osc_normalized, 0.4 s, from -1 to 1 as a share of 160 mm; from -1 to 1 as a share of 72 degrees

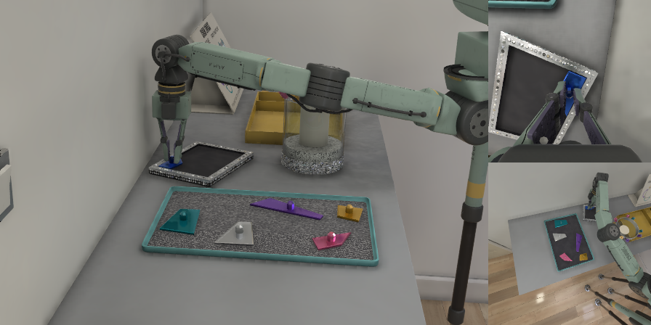R 885 -167 43, 0 0 -100, 96 -27 0, 12. Base. Camera 1052 1535 661, -18 -92 -35, -98 19 2

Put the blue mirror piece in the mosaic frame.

[0.020, 0.000, -0.026, 0.000, 0.000, 0.000, 1.00, 0.000, 0.000, 0.000]
